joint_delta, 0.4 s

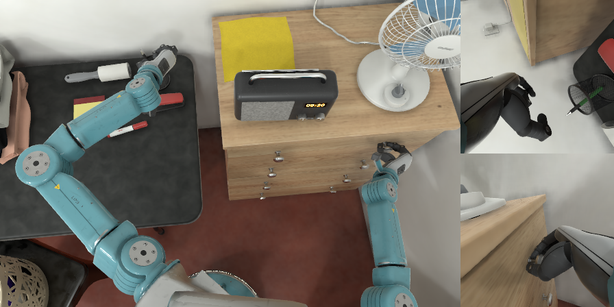R joints 84 5 -75 44 13 -41 129, 827 -48 62, 56 56 -61, 71 -71 1, 16, tips 16 30 123, 20 56 121, 5 67 126. L joints 71 94 -57 105 30 -52 2, 547 649 211, 18 85 -50, -98 21 0, 28, tips 16 -17 106, 16 -77 108, 6 -44 74. Torso joints 154. Camera 236 86 1059, 25 21 -95, 64 -77 -1

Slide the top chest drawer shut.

R497511501516504491499515t499488501i500513502m500507499 L500500500500499500501499t500500500i499500499m500500500
